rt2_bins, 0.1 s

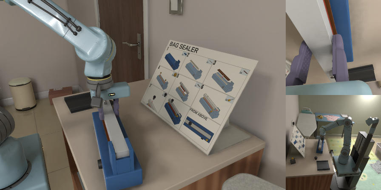R 365 -154 99, 1 1 -100, -98 19 -1, 31. Base. Camera 211 -688 398, 43 81 -40, 88 -48 -2

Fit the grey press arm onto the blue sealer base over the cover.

0 128 128 128 128 128 128 100 128 128 128
